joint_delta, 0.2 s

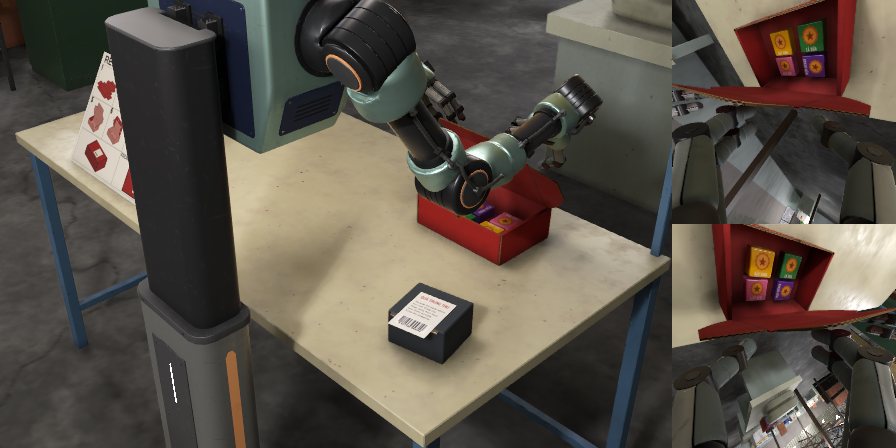R joints 29 1 74 37 -84 -101, 634 -104 239, 28 59 -75, -32 80 51, 58, tips 0 -38 145, 12 36 147, -12 37 147. L joints 29 2 75 38 -84 -102, 633 113 239, 28 -59 -75, 32 80 -51, 58, tips 0 38 146, 12 -36 146, -12 -37 147. Torso joints 872. Base. Camera -675 -1055 1048, 55 65 -52, 76 -65 -3

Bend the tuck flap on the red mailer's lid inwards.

R475464552383506498499t500500500i500498499m500500500 L478465548389503502501t500501500i500501500m500500500 B500500500
